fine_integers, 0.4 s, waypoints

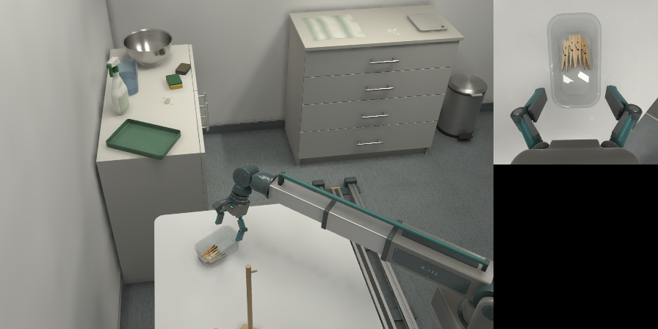R 749 -478 25, 31 22 -93, 57 -82 0, 96. Base. Camera 840 807 1388, -9 -77 -64, -99 12 0
74870,-47751,2527,-28373,-8897,-5583,9600,0,0,0

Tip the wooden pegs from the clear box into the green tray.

76246,-46702,-1642,-28377,-8905,-5587,9600,0,0,0
